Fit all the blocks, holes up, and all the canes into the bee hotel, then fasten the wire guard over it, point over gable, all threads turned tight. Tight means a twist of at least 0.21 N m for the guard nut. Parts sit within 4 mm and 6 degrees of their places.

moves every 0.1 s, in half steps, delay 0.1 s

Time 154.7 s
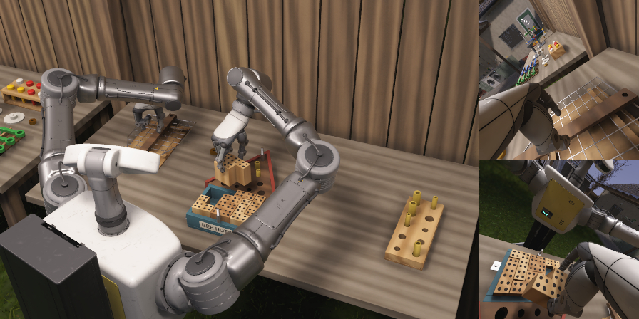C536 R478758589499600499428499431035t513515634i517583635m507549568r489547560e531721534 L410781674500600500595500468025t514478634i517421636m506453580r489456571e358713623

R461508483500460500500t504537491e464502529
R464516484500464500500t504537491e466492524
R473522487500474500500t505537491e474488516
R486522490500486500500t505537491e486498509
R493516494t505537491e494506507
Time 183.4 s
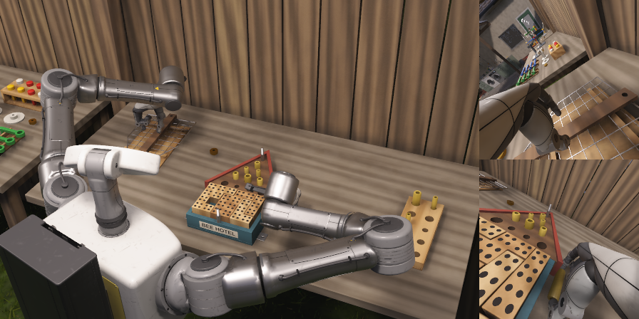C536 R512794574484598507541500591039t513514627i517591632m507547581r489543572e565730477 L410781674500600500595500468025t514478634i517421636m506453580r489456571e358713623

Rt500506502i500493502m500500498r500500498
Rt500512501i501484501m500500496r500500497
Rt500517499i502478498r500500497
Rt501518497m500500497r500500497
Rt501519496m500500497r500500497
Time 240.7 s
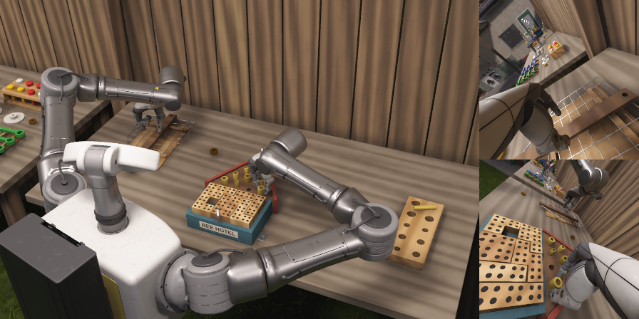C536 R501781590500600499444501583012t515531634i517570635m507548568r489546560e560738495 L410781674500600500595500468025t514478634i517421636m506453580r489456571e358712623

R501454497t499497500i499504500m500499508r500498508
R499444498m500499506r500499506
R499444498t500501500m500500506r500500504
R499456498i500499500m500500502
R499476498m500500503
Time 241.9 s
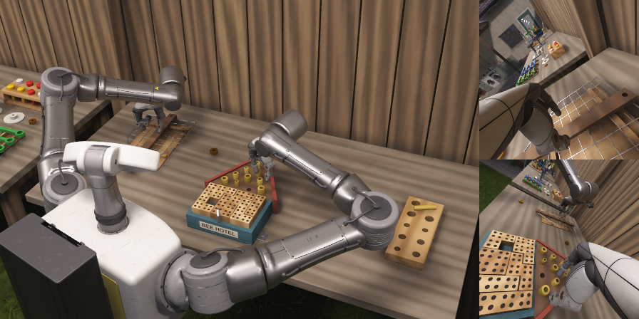C536 R501768590500600499444501583020t514526634i516577636m507547580r489543572e560730496 L410781674500600500595500468025t514478634i517421636m506453580r489456571e358712623

Rt495470498i500525498
Rt497480497i501518497
hold
hold
hold
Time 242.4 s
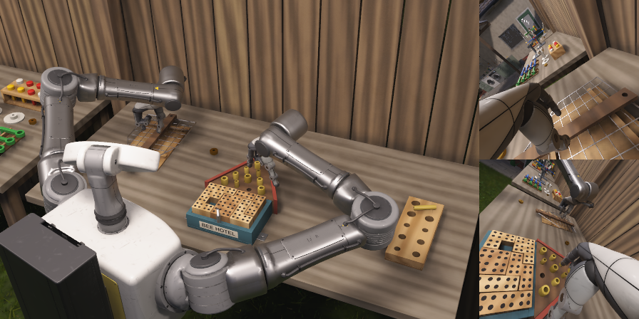C536 R501768590500600499444501583072t509491633i516610635m507547580r489543572e560730496 L410781674500600500595500468025t514478634i517421636m506453580r489456571e358712623

R507476495t501504501i500498501e500484496
R521454492503504497500t501507501i500494501
R553450486507510491500t502510500i500491500
R584464479510514486500t502510500i500490500
R604486475511516483500t502509500i500491499
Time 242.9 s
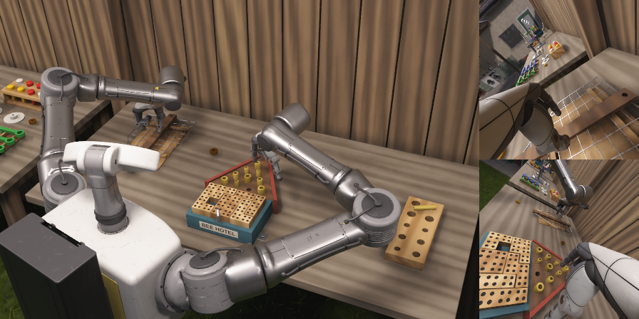C536 R506761589503600501447501585061t510498634i517603636m507547580r489543572e561726492 L410781674500600500595500468025t514478634i517421636m506453580r489456571e358712623

R609506478510516481500t502509497i500491496
R611518477509516479500t502510493i499490492
R609522478509518479500t503510490i500490490
R609522476509518479500t502510491i500490492e509510445
R607522477509518479500t502510495i501491496e507510450
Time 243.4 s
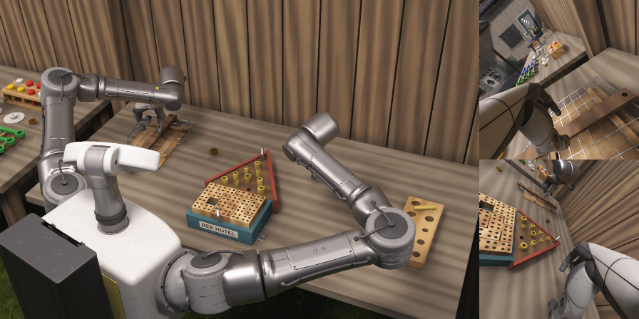C536 R535762584520598508460501592036t513514627i516586628m507547580r489543572e565727476 L410781674500600500595500468025t514478634i517421636m506453580r489456571e358712623

R607522479507518478500t502509498i501490499e505510457
R607524479507516478500i501495500
R609524478507516478500i501496500
R607524479506518476500t500503500i500498500
R607522479506518476500t499494501
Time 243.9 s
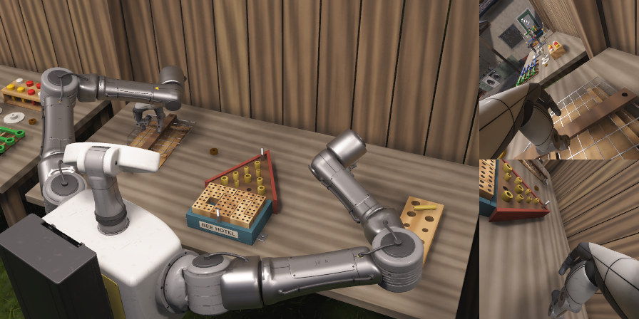C536 R564768579539592510475500597019t516526622i518575624m507547580r489543572e566730463 L410781674500600500595500468025t514478634i517421636m506453580r489456571e358712623

R608524480504518477500t500501499i501494498m500500499r500500498
R608524480504518477500t500502500i500499500m499500500r501500500
R606524481504516477500t500504499i500498499m499500500
R604526480502516478500t500508499i500495499m500500498r500500498
R596526483503516480500t500502500i499502500m501500500r499500500
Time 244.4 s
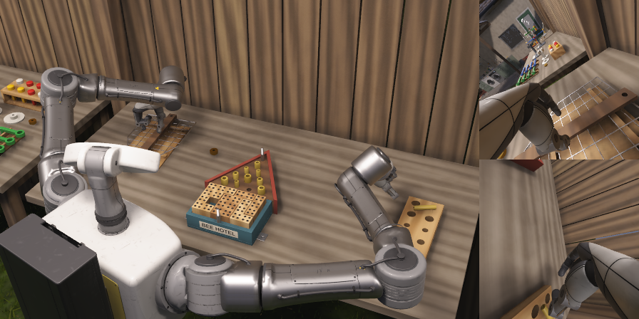C536 R593774574557582505490500600016t516527622i518571623m506547580r490543571e567735458 L410781674500600500595500468025t514478634i517421636m506453580r489456571e358712623

R569526489503512484500e503522507
R538526494500506489500m500500502
R514514497500502494500
hold
hold
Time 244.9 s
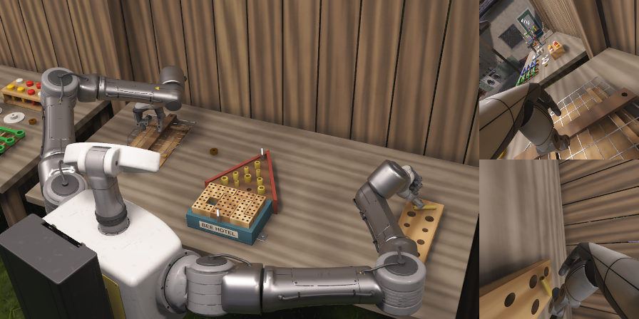C536 R610780571567575500499500600015t516529622i518573623m507547580r489543571e567740458 L410781674500600500595500468025t514478634i517421636m506453580r489456571e358712623

hold
hold
hold
R496498500
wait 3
R504516499
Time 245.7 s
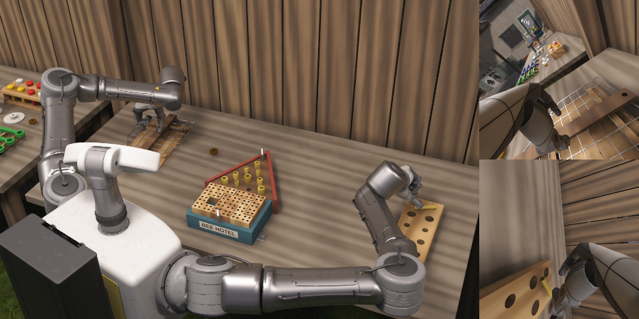C536 R609780571567574501499500600015t516529622i518573623m507547580r489543571e567740458 L410781674500600500595500468025t514478634i517421636m506453580r489456571e358712623

R507532497500498500500
R509536496500496500500
R509530496502496499500
R505522496
R503514497500498500500
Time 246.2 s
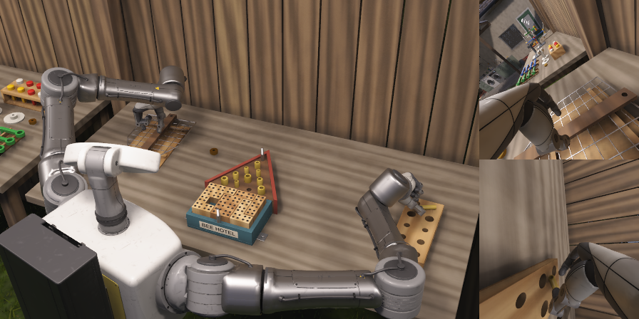C536 R612788571567574502497500600015t516529622i518573623m507547580r489543571e567745458 L410781674500600500595500468025t514478634i517421636m506453580r489456571e358712623

hold
hold
R497498499
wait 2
R499500498
hold
R499500498
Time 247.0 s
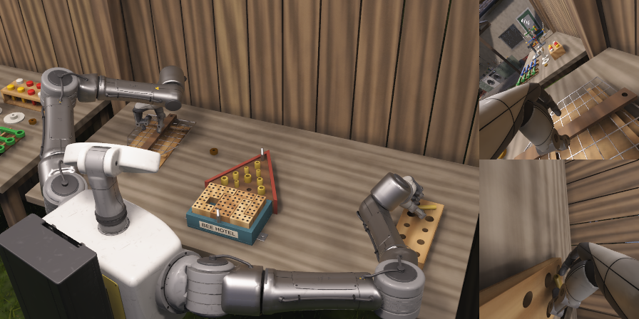C536 R612789571567574503496500600015t516529622i518573623m507547580r489543571e567745458 L410781674500600500595500468025t514478634i517421636m506453580r489456571e358712623

R497500499t500502500i500499500
Rt501505500i501496500
hold
Rt501505500i501496500
R499500498t501505500i500496500
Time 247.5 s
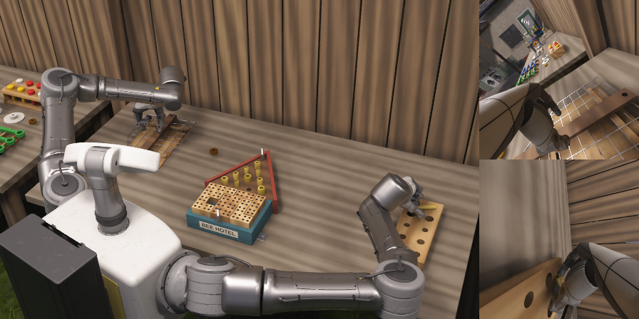C536 R612790571567574503496500600009t517533622i518570623m507547580r489543571e567745458 L410780674500600500595500468025t514478634i517421636m506453580r489456571e358712623

Rt500501500i500499500
Rt500503499i500497499m500500498r500500499
Rt500504499i500495498m500500496r501500497
Rt500505498i501495497
Rt500505498i501494497m500500497r500500497
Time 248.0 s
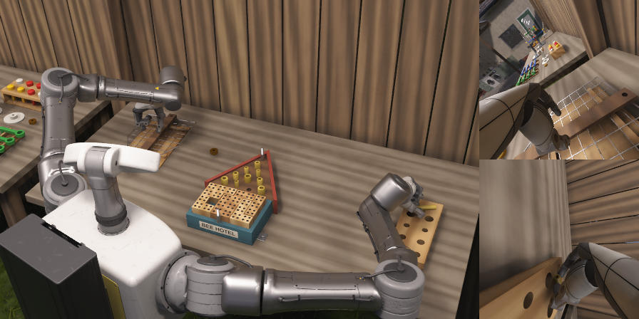C536 R612790571567574503496500600004t518537621i518567623m507547577r489543569e567745458 L410781674500600500595500468025t514478634i517421636m506453580r489456571e358712623

Rt500504499m500500497r500500497
Rt499502500i500497499m500500497r500500497
Rt499501501i500498500m500500497r500500497
R499500498m500500497r500501497
Rm500501497
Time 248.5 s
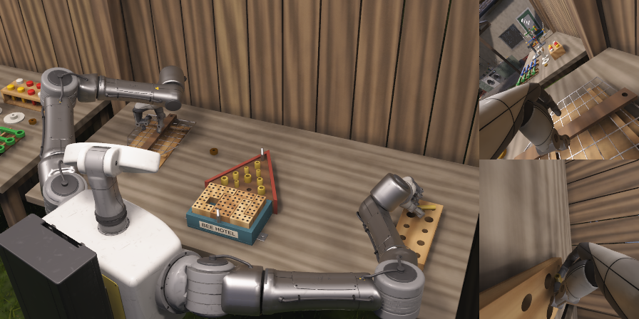C536 R612790571567574503496500600002t518539621i518566623m507547573r489544565e567745458 L410780674500600500595500468025t514478634i517421636m506453580r489456571e358712623

Rt500502499i501497499r500501499
Rt500503499i501496499m500501498r500501499
R499496498t500505498i501494498r500501498
R499488498t500509497i501491496r500501498
R499474498t500508497m500500499
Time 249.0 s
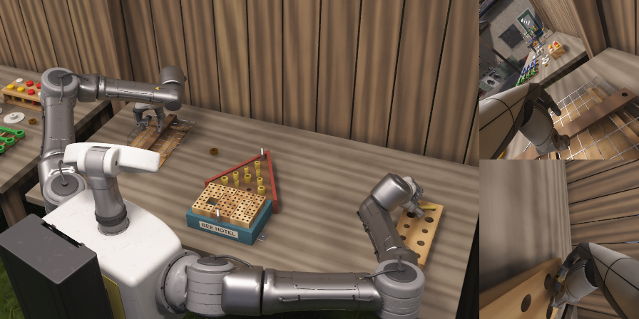C536 R612790571567574503496500600002t518539621i519565623m507548569r489545562e567745458 L410781674500600500595500468025t514478634i517421636m506453580r489456571e358712623

R497456499t500504499i501497499r500501499
R497444499t500504499m500500499
R493446498501500508500t500504499i500498499
R486456497500500517500t500505499i500496499
R479468495499500526500
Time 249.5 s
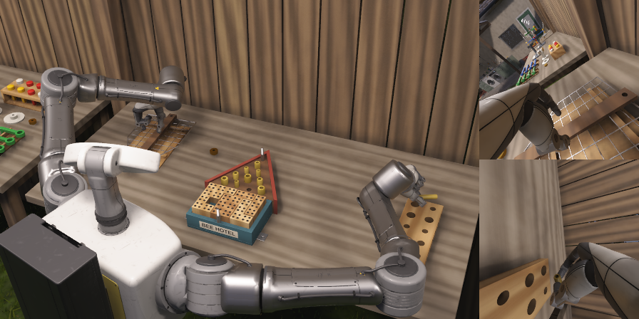C536 R611779571564577503496500600002t518539621i519565623m507548568r489547560e567740457 L410780674500600500595500468025t514478634i517421636m506453580r489456571e358712623

R474478495498502533500
R473484495498502539500t500505498i501494498
R469488497499502541500t500507498i501493497
R468492495499502541500t501508497i502492496
R468496495498500539500t501510497i502491496
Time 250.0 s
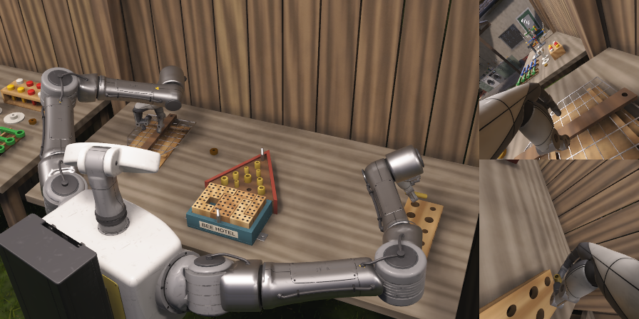C536 R602775570534594501497500600001t518539622i519564623m507548568r489547560e566732459 L410781674500600500595500468025t514478634i517421636m506453580r489456571e358712623

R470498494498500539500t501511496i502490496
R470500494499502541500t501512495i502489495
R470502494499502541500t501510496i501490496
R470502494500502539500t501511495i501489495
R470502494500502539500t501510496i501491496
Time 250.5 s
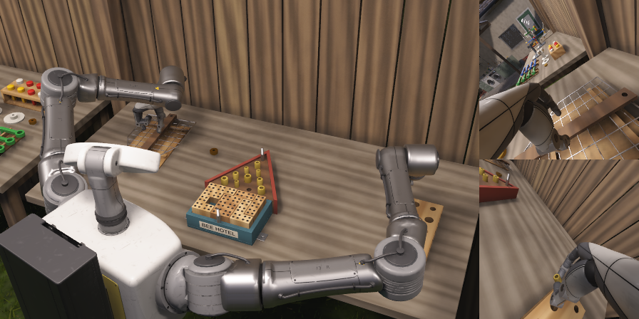C536 R594776569502600500498500600000t518540622i519564623m507548568r489547560e566732461 L410781674500600500595500468025t514478634i517421636m506453580r489456571e358712623

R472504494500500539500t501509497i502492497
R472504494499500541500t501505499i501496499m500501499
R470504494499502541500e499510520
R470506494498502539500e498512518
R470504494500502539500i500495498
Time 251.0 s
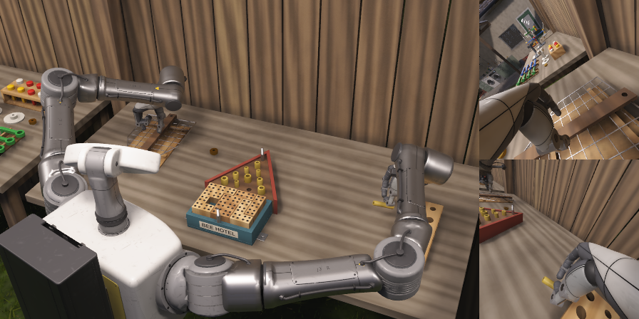C536 R585777568467594499499501600000t518543621i520562622m507549567r489547560e567735464 L410781674500600500595500468025t514478634i517421636m506453580r489456571e358713623

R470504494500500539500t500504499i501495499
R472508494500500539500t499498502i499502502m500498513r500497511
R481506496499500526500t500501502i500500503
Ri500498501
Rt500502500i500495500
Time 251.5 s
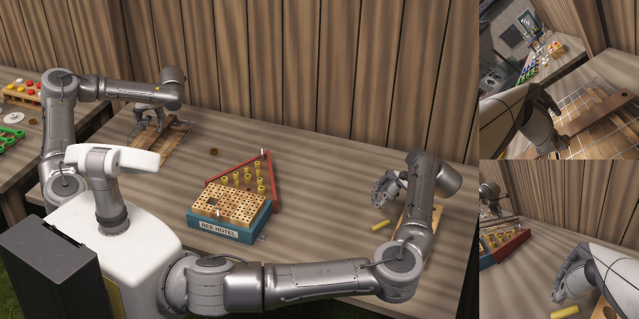C536 R578779567441581499499501600000t519544622i519560624m507547579r489543570e567740466 L410781674500600500595500468025t514478634i517421636m506453580r489456571e358713623

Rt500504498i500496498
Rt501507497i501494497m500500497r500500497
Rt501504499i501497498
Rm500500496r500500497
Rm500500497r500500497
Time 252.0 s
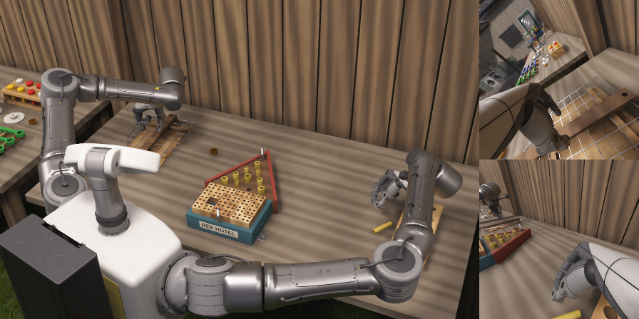C536 R578778567441581498499501600000t519546622i520558624m507547577r489544568e567740466 L410781674500600500595500468025t514478634i517421636m506453580r489456571e358713623

R497498497500498496500t500502499i500498499
R497496493501492480500t499495500i499504500m500500501r500500501
R496496489501488470500t498487500i499511500m500499503r500500504
R495496487504486464500t497483501i498514500m500499504r500500505
R495496487505486462500t498488500m500500502
R495498487505486462500m500501502
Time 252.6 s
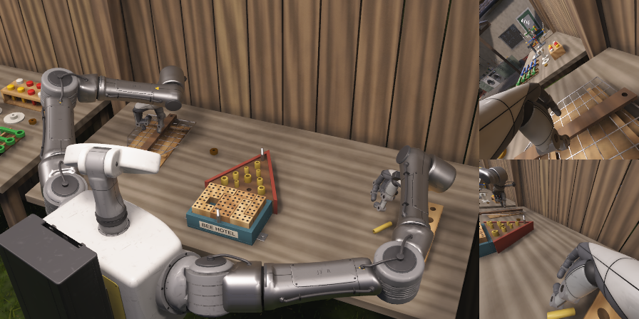C536 R578779565457590496492501600007t517535623i518568624m507546578r489543570e567737463 L410781674500600500595500468025t514478634i517421636m506453580r489456571e358713623

R494498485505484464500
R494498485506484466500
R495500487506486466500
R494500485508486465500
R494502485510486464500
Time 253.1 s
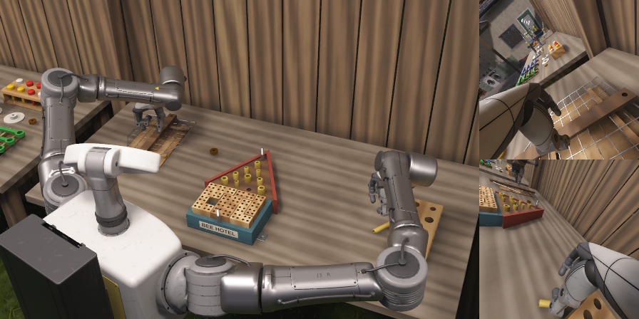C536 R579779562489599497479501598015t516529622i517573624m507547580r489544572e566734456 L410781674500600500595500468025t514478634i517421636m506453580r489456571e358713623

R494502485510486464500
R495504487511486466500e496490472
R495506487511484466500e496494472
R495508487513484465500
R495510487515486466500
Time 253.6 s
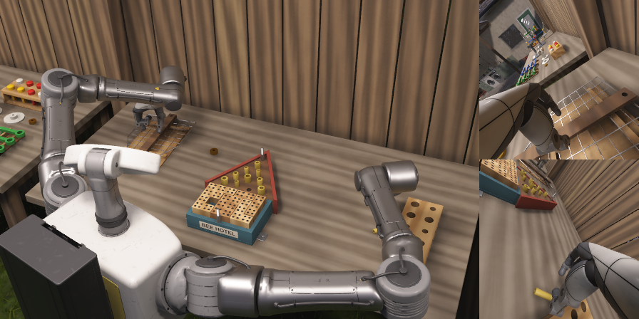C536 R579780559521598507466501594015t516529622i517573624m507547580r489544572e565732446 L410781674500600500595500468025t514478634i517421636m506453580r489456571e358713623

R496512489515486466500
R496512489516486468500
R495514491518486468500
R496516491518486468500
R496518491515486471500
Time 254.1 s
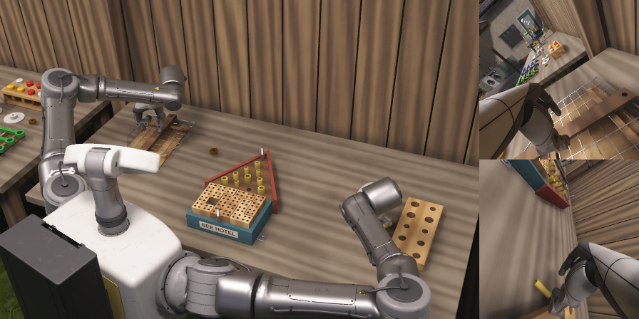C536 R579783558547585524455500589015t516529622i517573624m507547580r489544572e563734436 L410781674500600500595500468025t514478634i517421636m506453580r489456571e358713623

R497522493512490481500
R498522494507494491500
R499512498503498497500
hold
hold
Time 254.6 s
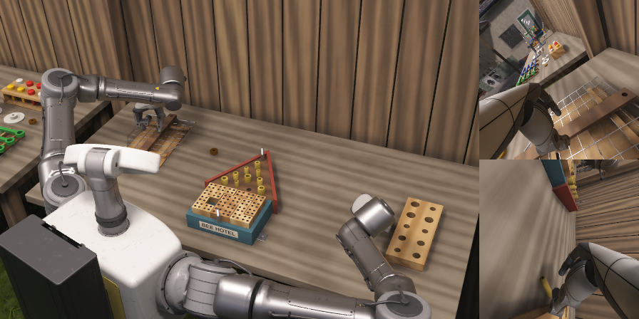C536 R579787557557574535448500585015t516529622i517573624m507547580r489544572e562739431 L410780674500600500595500468025t514478634i517421636m506453580r489456571e358713623

hold
R499508498500502500500t500503500i500497500
R502518499500504500500t501504499i501496499r500500499
R503526501500506500500t500502500i500498500r500500499
R503526501500506500500i500499500r500499500
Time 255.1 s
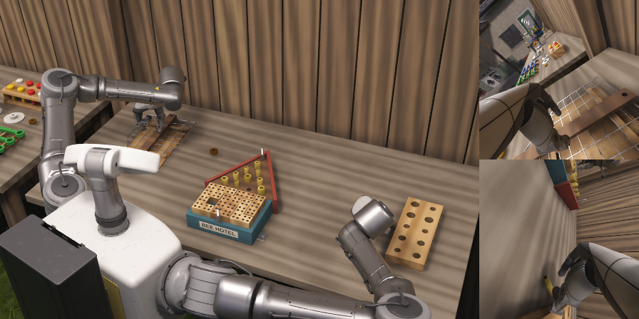C536 R580791557558575533450500587011t517532622i518570623m507547580r489544571e563742432 L410780674500600500595500468025t514478634i517421636m506453580r489456571e358713623

R503524501501506497500r500500501
R502520499501506497500
R500516500500504500500
R500510500500502500500
R500504500500502500500
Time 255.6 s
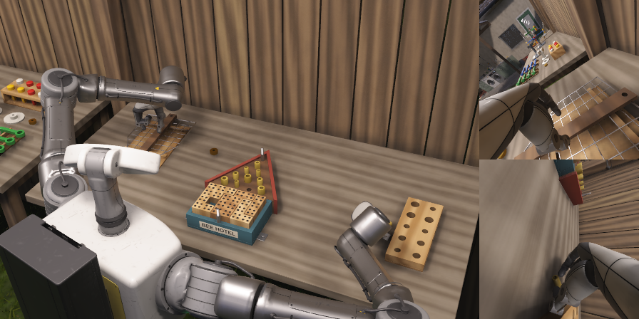C536 R581796557559574531453500588012t516531622i518570624m507547580r489543572e563747433 L410780674500600500595500468025t514478634i517421636m506453580r489456571e358713623

hold
hold
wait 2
R497500499
hold
R499502498
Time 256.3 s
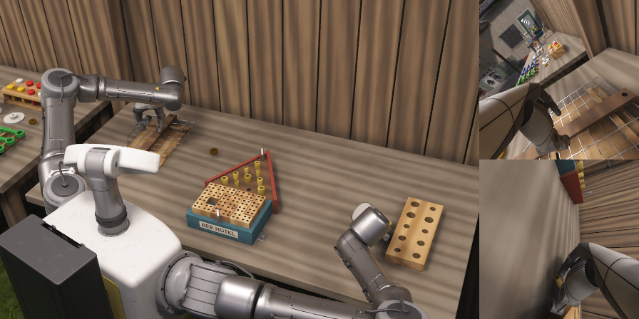C536 R581796557560574531454500589012t516531622i518570624m507547580r489543572e563748433 L410781674500600500595500468025t514478634i517421636m506453580r489456571e358713623

Rt501504500i501496500
Rt501505500i501495500
Rt501505500i501495500
R499502498t501505500i501495500
Rt501505500i501495500
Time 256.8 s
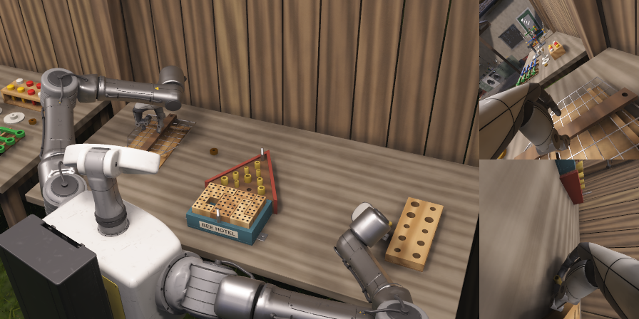C536 R581796558560574531454500589005t517536623i518567624m507547580r489543572e563748433 L410781674500600500595500468025t514478634i517421636m506453580r489456571e358713623

Rt501505500i501494500
Rt500502499i500497499
R501502497t501505498i501494497m500500499r500500498
Rt501508496i502491495m500500496r500500497
Rt501509497r500500497
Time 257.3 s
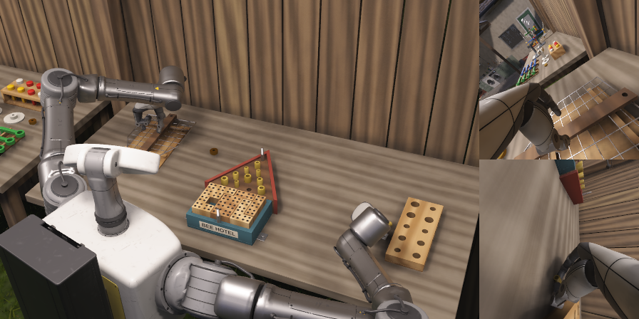C536 R581796558559574531454500589000t518539622i519564624m507547578r489544570e563748433 L410781674500600500595500468025t514478634i517421636m506453580r489456571e358713623

Rt500509497i501491496m500500497r500500497
Rt501509497m500500497r500500497
Rt500508497m500500497r500500497
Rt501508497m500500497r500500497
Rt501508497m500500497r500501497
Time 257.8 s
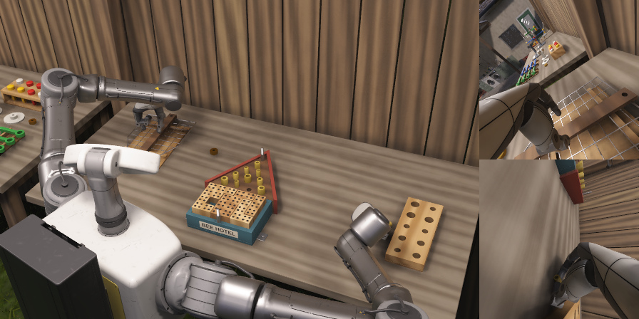C536 R581796557560574531454500589000t518540622i519564623m507547573r489544566e563748433 L410781674500600500595500468025t514478634i517421636m506453580r489456571e358713623

hold
Rt501508497m500500497r500501497
hold
Rt500508497m500501498r500501498
R499492498t501512496i502488495m500501498
R499482498t501513495i503487494r500502499
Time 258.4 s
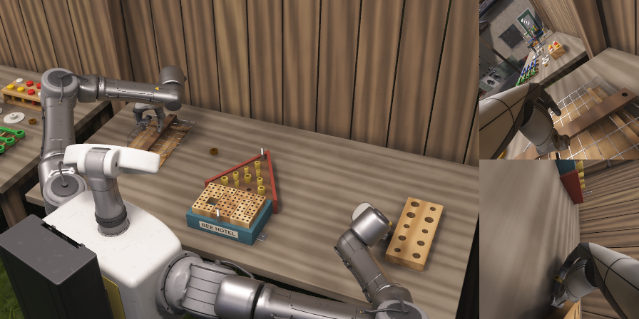C536 R581796557560574531454500589000t518540622i519564623m507548569r489545561e563748433 L410781674500600500595500468025t514478634i517421636m506453580r489456571e358713623

R497466499t501511496i502489495
R497450499t500507497i501493497
R496450500496500506500t500506498i500494498
R490464502488500519500t500506498
R486478503483500530500t500506498
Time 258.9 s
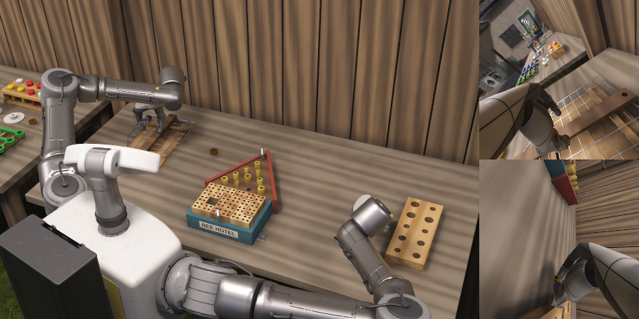C536 R580788557558575530454500589001t518539622i519564624m507548568r489547560e563741433 L410780674500600500595500468025t514478634i517421636m506453580r489456571e358713623

R484484504480500533500t500507498i501493497
R484484504480500533500t500508497i501492496
R482484505481500535500t501510496i502491495
R482484505481500535500t501511496i502489495
R482484505479500536500t501510496i502491496
